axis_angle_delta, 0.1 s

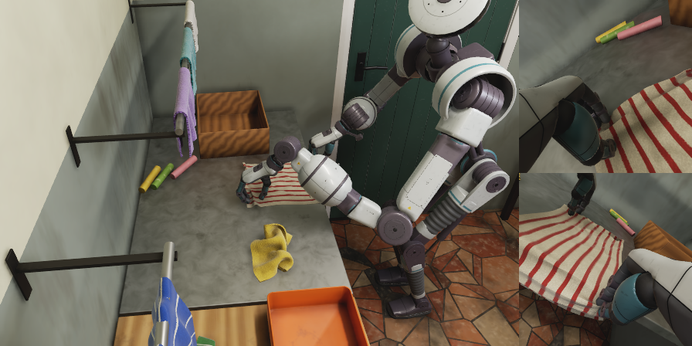R 487 -100 805, 14 0 -99, 99 -1 14, 0, tips 19 48 154, 30 61 154, 7 60 155. L 770 109 820, 0 0 -100, -100 -1 0, 31, tips 22 -33 152, 29 -85 154, 6 -85 154. Base. Camera 867 1406 1913, -7 -79 -60, -100 9 -1

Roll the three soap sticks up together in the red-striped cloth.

right position: 0.1 0.0 -0.1; rotation: 0.07 0.99 0.16 0.1; thumb: 0.5 2.6 -1.0; index: -0.2 -1.6 -0.7; middle: 0.0 -0.8 -0.4
left position: -0.1 0.0 -1.1; rotation: 0.22 0.97 -0.08 1.2; gripper: 3.1; thumb: 0.0 -0.1 0.0; index: 0.0 0.1 0.0; middle: 0.0 0.0 0.0
base: 0.0 0.0 0.0
